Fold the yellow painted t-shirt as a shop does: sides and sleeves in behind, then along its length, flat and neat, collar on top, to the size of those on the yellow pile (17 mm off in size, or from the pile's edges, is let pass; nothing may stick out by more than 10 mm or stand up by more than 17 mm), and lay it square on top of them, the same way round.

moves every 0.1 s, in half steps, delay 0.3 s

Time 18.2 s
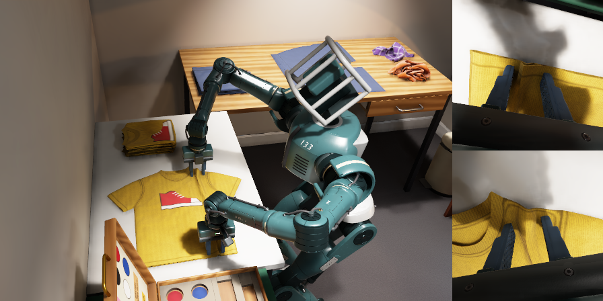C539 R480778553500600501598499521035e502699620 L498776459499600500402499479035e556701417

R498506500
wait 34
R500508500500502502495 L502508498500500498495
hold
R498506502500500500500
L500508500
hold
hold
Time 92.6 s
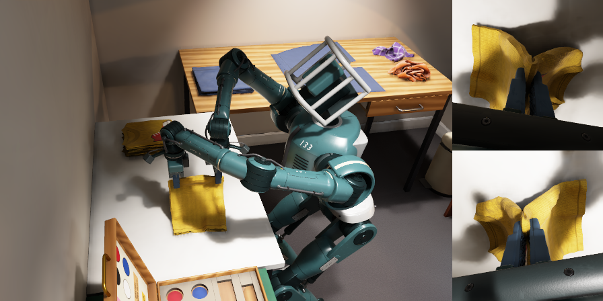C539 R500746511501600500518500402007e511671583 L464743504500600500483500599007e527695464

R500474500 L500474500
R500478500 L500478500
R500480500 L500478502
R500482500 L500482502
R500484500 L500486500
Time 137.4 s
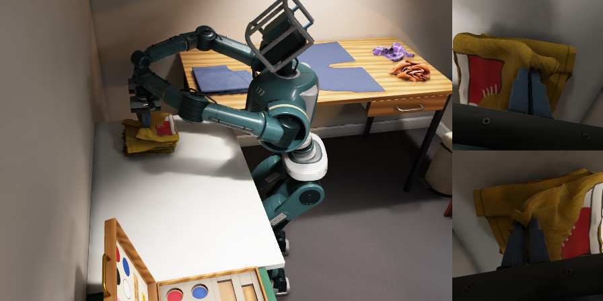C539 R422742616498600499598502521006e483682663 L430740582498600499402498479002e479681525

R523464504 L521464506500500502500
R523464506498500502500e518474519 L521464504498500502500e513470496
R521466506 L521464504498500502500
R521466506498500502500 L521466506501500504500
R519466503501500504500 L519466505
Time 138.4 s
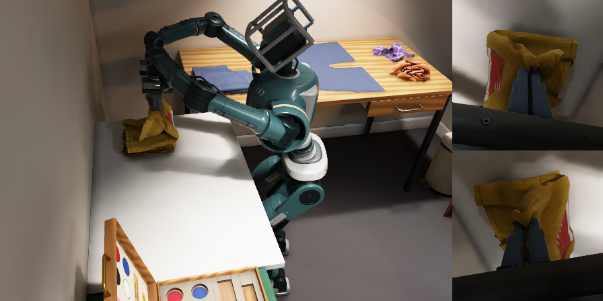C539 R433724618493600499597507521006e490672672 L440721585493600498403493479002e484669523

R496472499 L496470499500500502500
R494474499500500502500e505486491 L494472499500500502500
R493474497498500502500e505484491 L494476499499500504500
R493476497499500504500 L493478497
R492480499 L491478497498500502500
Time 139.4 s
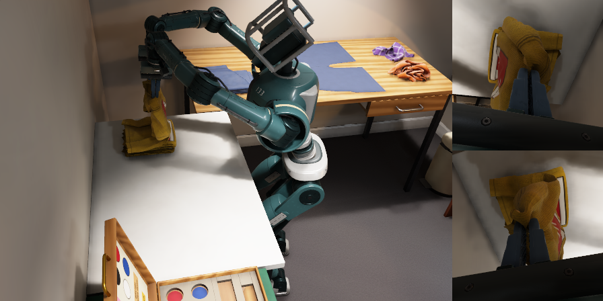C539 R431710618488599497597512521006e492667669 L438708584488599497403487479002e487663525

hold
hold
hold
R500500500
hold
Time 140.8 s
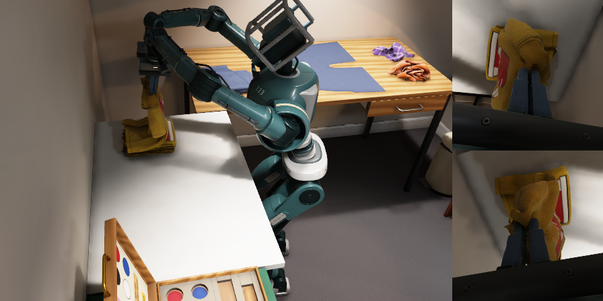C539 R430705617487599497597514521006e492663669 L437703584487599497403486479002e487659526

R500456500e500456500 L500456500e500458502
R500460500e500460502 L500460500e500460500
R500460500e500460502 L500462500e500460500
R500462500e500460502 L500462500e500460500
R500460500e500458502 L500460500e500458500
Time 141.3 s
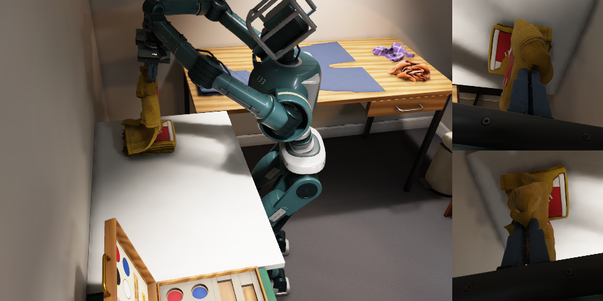C539 R430692617487599497597514521006e492651668 L437690584487599497403486479002e487648526

R500458500e500458500 L500456500e500458500
R500458500e500458500 L500458500e500458500
R500464500e500460502 L500466500e500460498
R500476500e499466504 L500476500e497466496
R500490500
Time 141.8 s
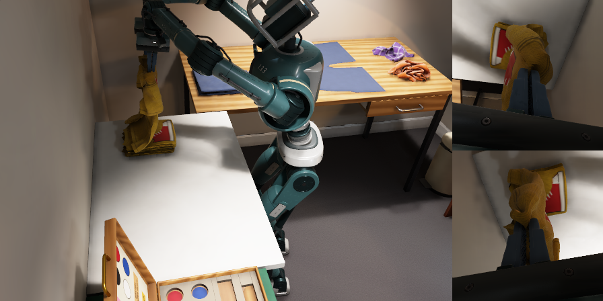C539 R430681617487599497597514521006e492640668 L437679584487599497403486479002e487637526

L500498500
R500498500 L500498500
R500494500 L500492500
R500492500498500500500e500492502 L500492500e500492502
R500490500e500490502 L500492500e500488500
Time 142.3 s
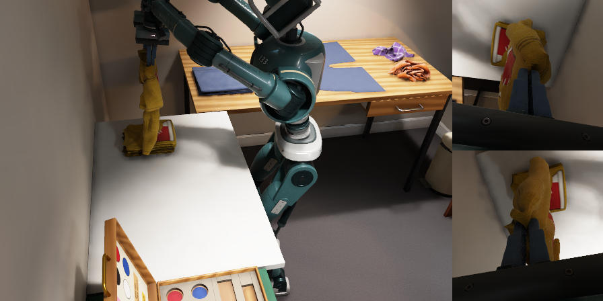C539 R430677617487599497597514521006e492636669 L437675584487599497403487479002e487632526

R500490500e500490500 L500492500e500488500
R500492500e500492498 L500490500e500492500
R500492500e500490500 L500490500e500490500
R500490500e500490500 L500490500e500490500
R500490500e500490500 L500490500e500490500
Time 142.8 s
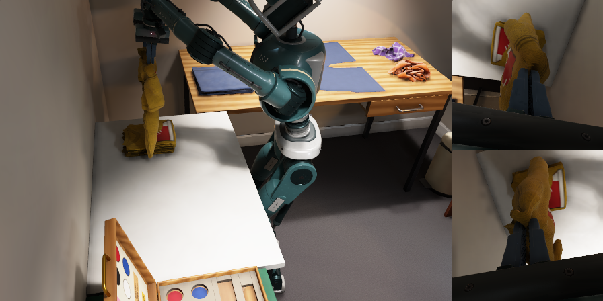C539 R430675617487599497597514521006e492634669 L437673584487599497403486479002e487630526

R500490500e500492500 L500490500e500492500
R500492500e500492500 L500492500e500492500
R500494500e500492500 L500494500e500494500
R500494500e500494500 L500494500e500494500
R500494500
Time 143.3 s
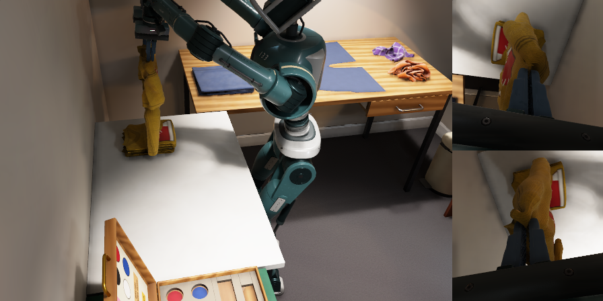C539 R430673617487599497597514521006e492631669 L437670584487599497403486479002e487628526

hold
L500498500
hold
hold
hold
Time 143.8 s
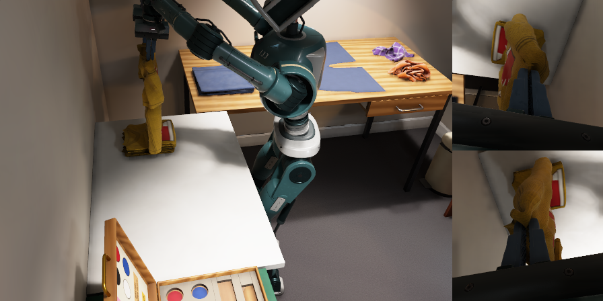C539 R430672617487599497597514521006e492630669 L437670584487599497403486479002e487627526

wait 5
R500494502 L500494498498500502500
R500488502502500502500 L500488498
R500480500 L500482498498500502500
R500476498501500504500 L500476500
R500472500499500504500 L498472500498500502500
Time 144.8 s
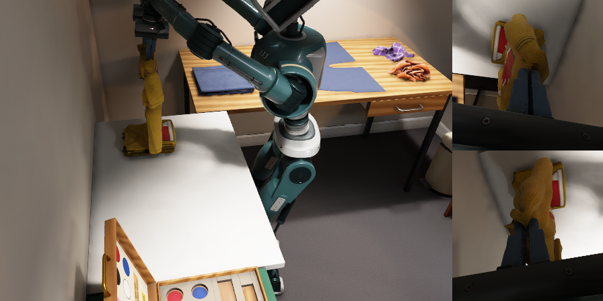C539 R430671618487599497597514521006e492630669 L437669584486599497403485479002e488626526

R500468502 L498468500499500504500
R500466500498500502500 L500466500
R500466498499500504500 L500466498501500504500
R498466500 L498468500499500504500
R498468500499502504500e507482491 L498468500499500504500
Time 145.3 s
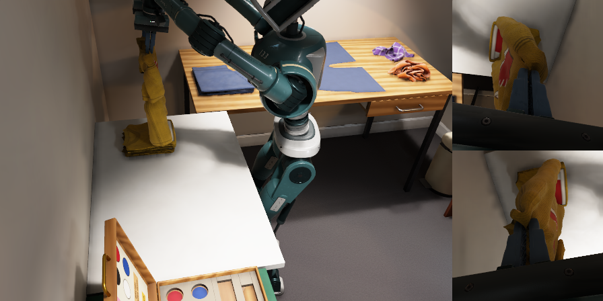C539 R430663617484599497596517521006e493627667 L437660584483599496404483479002e489624528

R500472500 L498470500
R500474500501500504500 L500474498500500502500
R500478498 L500480500498500502500
R498484498 L500486500
L500492500500500502500
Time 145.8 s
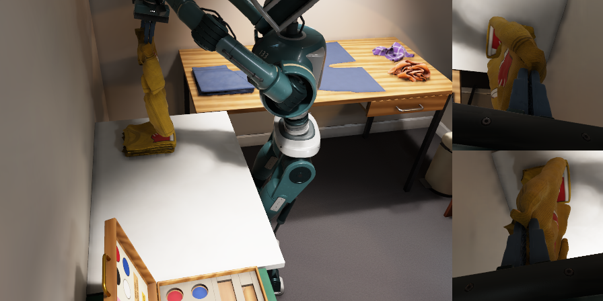C539 R429655617480598496596520521006e495624665 L436652584481598495404480479002e491621530

R500498500
hold
hold
hold
hold
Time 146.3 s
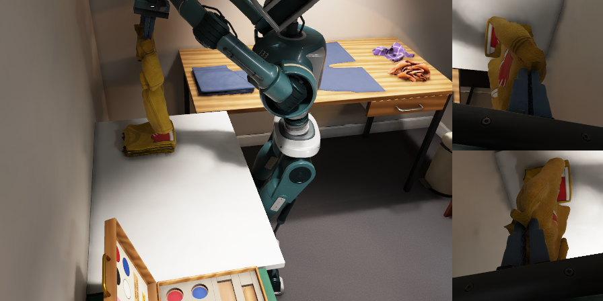C539 R429653617480598496596520521006e495623664 L436650584479598495404479479002e491621531

hold
hold
R500500502498500500500
hold
R500500500
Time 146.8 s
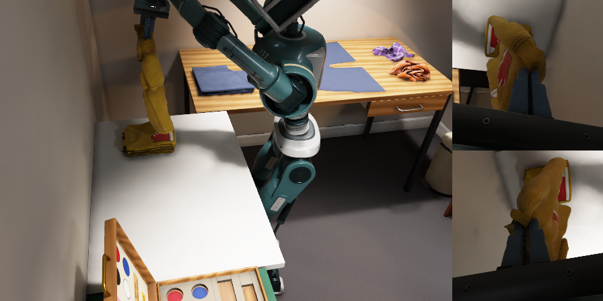C539 R429653617480598496596520521006e495623664 L436650584479598495404479479002e491621531

hold
hold
hold
hold
hold
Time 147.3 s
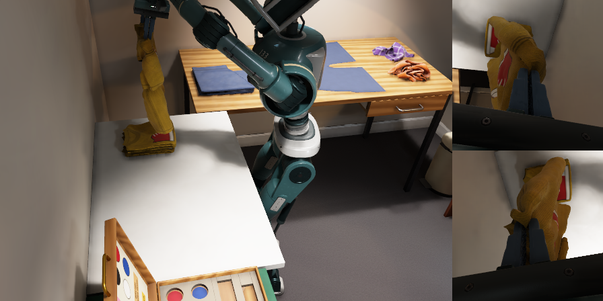C539 R429653617480598496596521521006e495624665 L436650584479598495404479479002e491621531

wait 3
B500501501
B498505505
B495511511
B492518519
B490524525
B489529530
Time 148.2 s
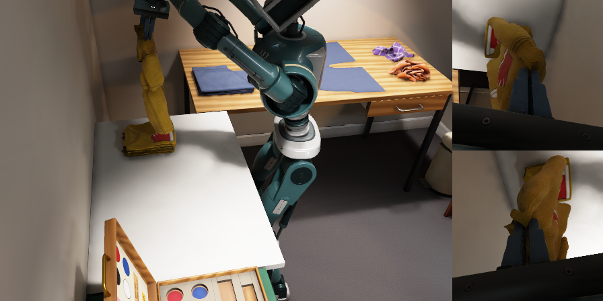C539 R429653614480598495595521522006e495624662 L437651580479598495405479478002e493621527

B487533533
B486534534
B486533534
B487531533
B488528529
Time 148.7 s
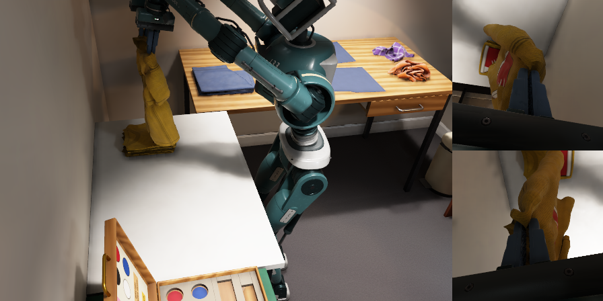C539 R434653582481598493592520533006e493624638 L445651550480598493408479468002e507621504

B491523523
B493517518
B496510511
L498500504
hold
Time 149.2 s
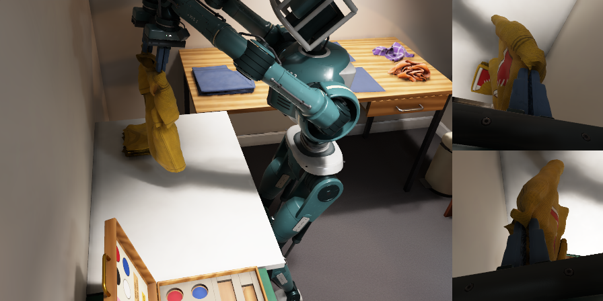C539 R441653555481598491589521542006e494624616 L456650524481598491412479458002e521621485

hold
hold
hold
hold
hold
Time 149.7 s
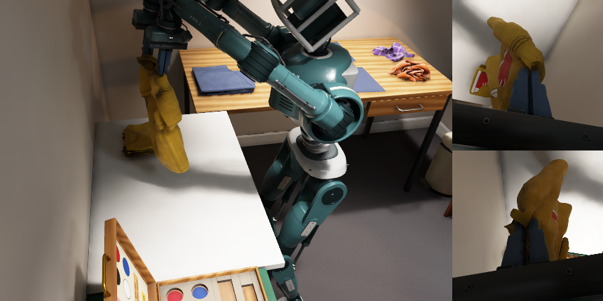C539 R441653554481598491588521542006e494624615 L456650523481598491412479458002e522621484

hold
hold
hold
hold
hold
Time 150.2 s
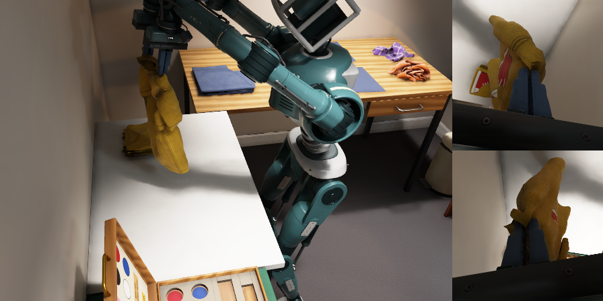C539 R441653553481598491588521542006e494624615 L456650522481598491412479458002e522621484

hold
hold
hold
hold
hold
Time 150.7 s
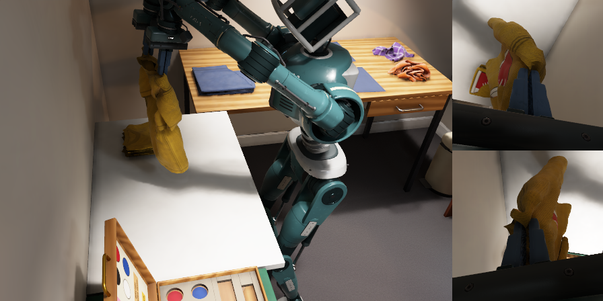C539 R441653553481598491588521542006e494624615 L456650522481598491412479458002e522621484

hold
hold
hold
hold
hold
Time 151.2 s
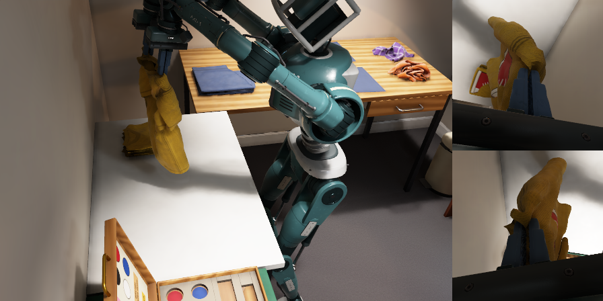C539 R441653553481598491588521542006e494624615 L456650522481598491412479458002e522621484

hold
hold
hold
R498500498500500502500 L496500498
R494500494 L492500494500502502500
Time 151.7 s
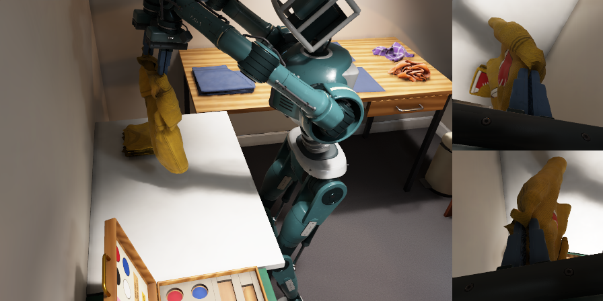C539 R441653553481598491588521542006e494624615 L456650522481598491412479458002e522621484

R491502489498502504500 L489502489
R489502487498504504500 L487502487498504504500
R487502487498504506500 L483502487498504506500
R485502487498504506500 L481502485498504506500
R485502485498504506500 L479504481498504506500
R483502483498504506500 L477504481498504506500
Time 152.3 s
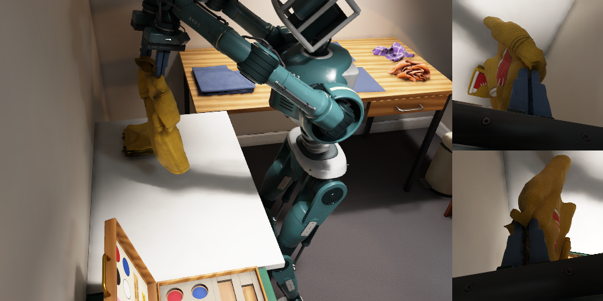C539 R439653551479597490589523540006e494624613 L453651520478597490411476460002e521621483

R481504483496504508500 L475504480498504508500
R479506483496506508500 L473504478496504508500
R477506481498506508500 L473506478496506508500
R477506479497506510500 L471508478497506510500
R477506477495506510500 L471508476497506510500
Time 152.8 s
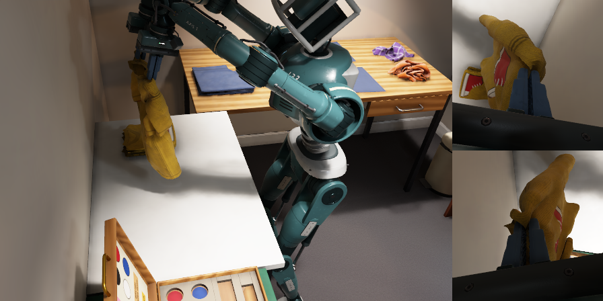C539 R435654547472595488588530536006e493625610 L447652515472595489412470464002e520623481

R477508479495504510500 L469508476495506510500
R475510478497504510500 L469508476495506510500e500504492
R473510478497506510500 L469510476497506510500e501504490
R473508478495506510500 L468510474497506510500e499508488
R473510476495506512500 L467512476497506510500
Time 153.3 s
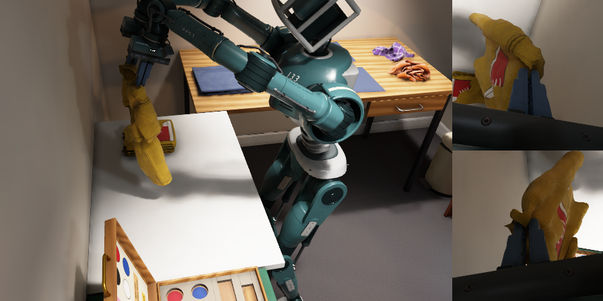C539 R428656541464592487587538530006e492627605 L439654509464592487413462470002e520625478

R471512478497506512500 L465512476495506512500
R469512476497506512500e501504476 L464512474495506514500
R470512474495506514500 L462512472497506514500
R470512474495506514500 L462514472497506514500
R469516476497504514500 L463516476497506512500
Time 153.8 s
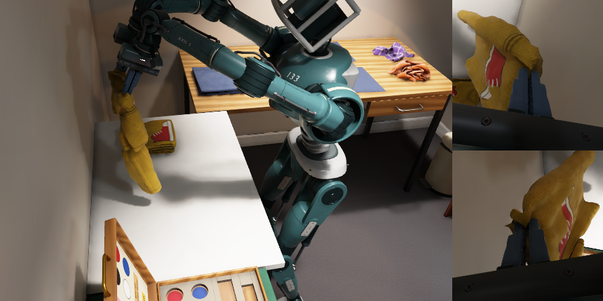C539 R421659535455588487585547525006e491629599 L430657502454588487415452476003e519628475

R469516478497504512500 L465516478497504512500
R475516480497504510500 L469516480497504512500
R479516483497504510500 L473518482497504510500
R483518487498504508500 L481520487498502506500
R485518491 L485518491500502504500
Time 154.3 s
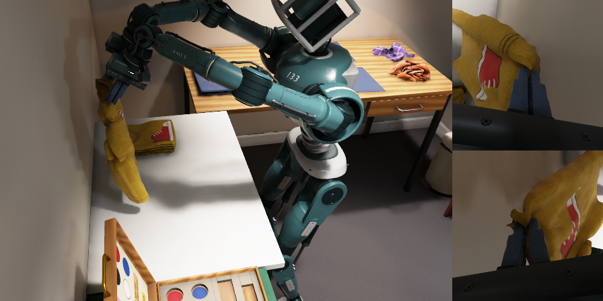C539 R413663529444582487580557519006e490632593 L421661496444582487420442481003e517633472

R490518495500500504500 L488518493500502504500
R494520498500500502500 L494520496e498500498
R496522500 L498520500e498500500
R496522500 L498520502
R498520498 L498522500
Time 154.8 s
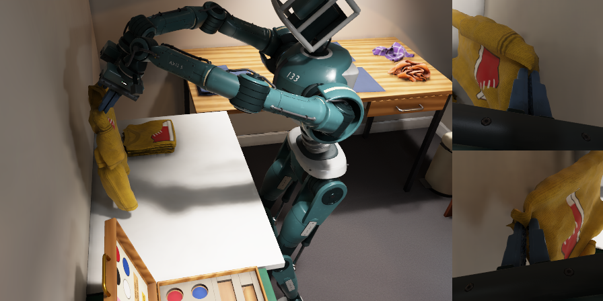C539 R409668526440579487577562517006e489635591 L416666492440579487423438484003e517635470

R500520498 L498520498
R500516500 L500516500
R500512502 L500514500
R500506500
hold
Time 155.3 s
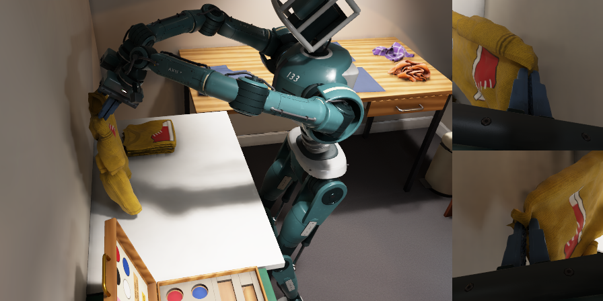C539 R408674526440579487577561517006e488637592 L415671492440579487423438484003e516637469

R500500500
hold
L500500500
hold
R502502500 L504502502
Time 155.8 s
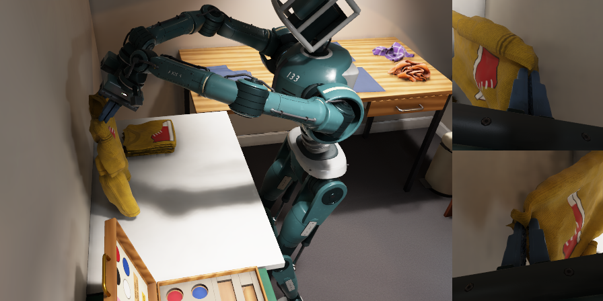C539 R408675526440579487577561517006e488638592 L415673492440579487423438484003e516637469

R508504502 L510504503500498498500
R514506505e503486512 L514506505
R518506507 L518508505500500498500
R520508507500500498500 L520508505
R522510507502500496500 L522510507500500498500
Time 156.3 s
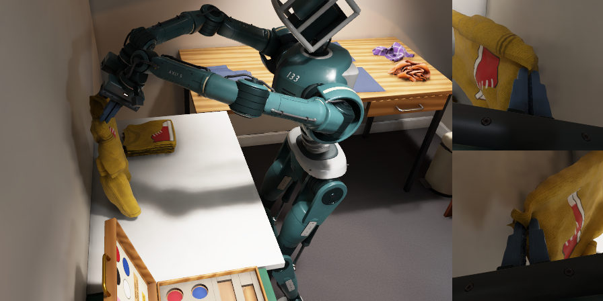C539 R409676526440579487577561517006e488636594 L417673493440579487423439483003e517637468

R524514507 L523514509500500496500
R526516508500500496500 L525516510
R527516510500500496500 L527516510500500496500e511490489
R531516510500500496500 L529516510502500496500
R533520510500500496500 L533520510502500494500
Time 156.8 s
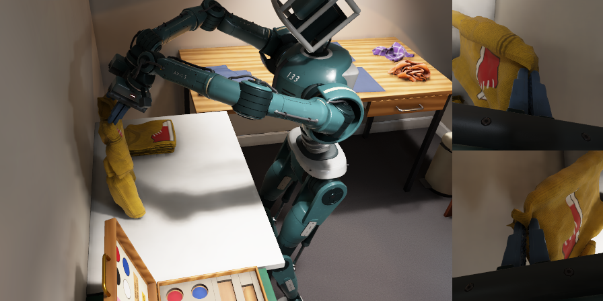C539 R415679528441580488578560517006e488634599 L422677495442581487421441483003e519636464

R533522510502500494500 L533522510500500494500
R533524512502500492500 L533522510500500494500
R535524512500500492500 L537524510502500492500
R537526512500500492500 L539526512502500492500
R539528510502500492500e505492516 L539528512502500492500
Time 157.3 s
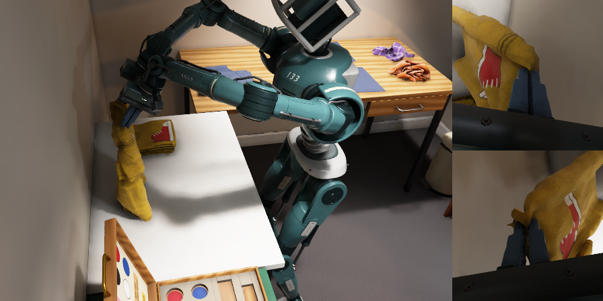C539 R423684531445583489581556518006e488633605 L431682498445583488419444482003e521635461

R539530512502500492500 L539530512500500492500
R539532512500500494500 L539532512500500492500e506496492
R539534512500500494500 L539532512500500494500e506496492
R541536513502500492500 L541534513502500494500e507500490
R541538513502500492500 L541538513502500492500
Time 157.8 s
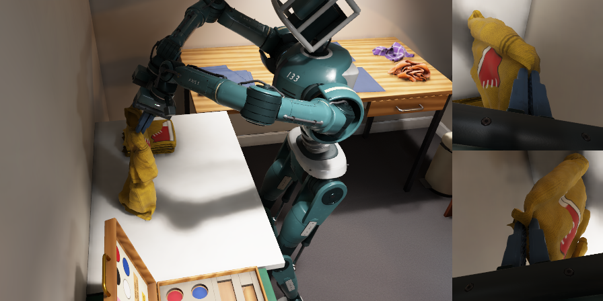C539 R435692535451587489585550518006e489632610 L442690501452587489415451482003e523635457

R541540513502500492500 L541538513502500492500
R541542515500500492500 L541542513500500492500
R541542515500500494500 L541542513500500494500
R541542513502500494500 L541542515500500494500
R541544511502500492500e498504504 L541544515502500492500
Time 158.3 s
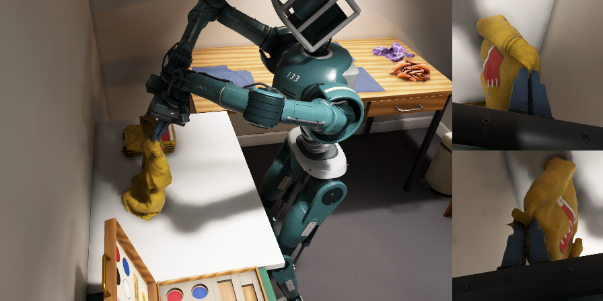C539 R445701538456589491587545519006e488633614 L452699504457590491412456481003e524637455

R541546513500500492490e498506504 L543546513502500492500
R541546513500500492500 L543546513502500492500
R543546515502500492500 L543544513500500492500e496508500
R543546513502500492500 L541544513500500494500e494508502
R541546513500500494500 L541544515502500494500e494510502
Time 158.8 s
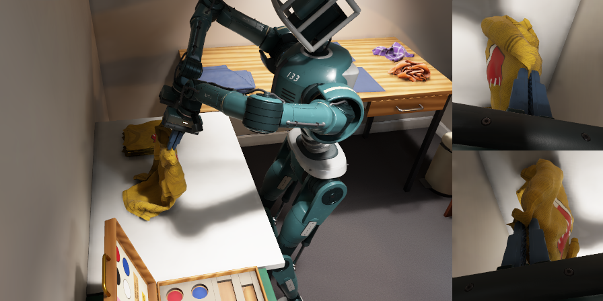C539 R456713542462592492590539519005e487635616 L463711508462592492410461480003e524640453

R541546513500500492500 L543546515502500492500
R543546515502500492500 L543546513500500492500
R541544513502500492500 L543546513500500492500
R541546513502500492500 L543544513502500492500
R541546513502500492500 L541544513502500492500
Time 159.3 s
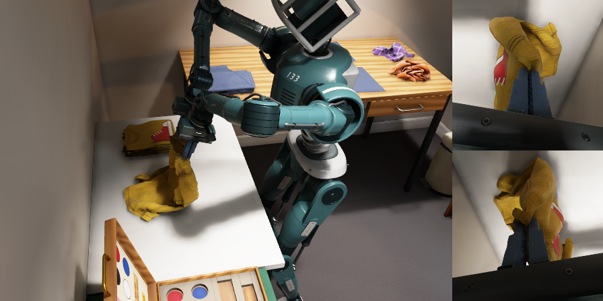C539 R467725545468594493592533520005e486639616 L474723512468594493408467480002e522643454

R541546513500500492500e494516494 L541544513502500492500
R541544513500500492500 L541544513502500492500
R541542513502500492500 L539542512500500494500e487516509
R539544512502500492500 L539544512500500494500
R537542512500500492500 L537542512502502494500
